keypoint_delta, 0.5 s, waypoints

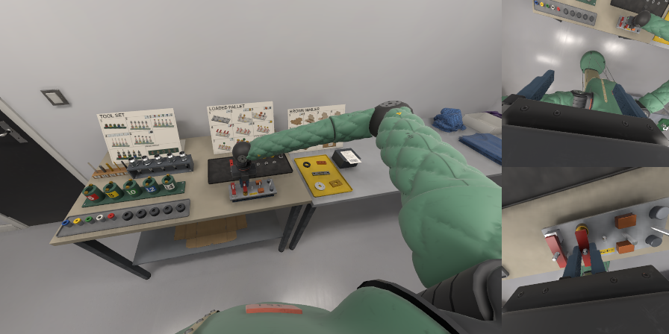R -30 656 526, 0 100 0, 98 0 18, 17. L -319 -129 225, 0 100 0, 98 0 17, 110. Base. Head -10 45. Camera 741, 0 71 70, 100 0 0

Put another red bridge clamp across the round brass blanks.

R500511500516499502483499496 L500500500
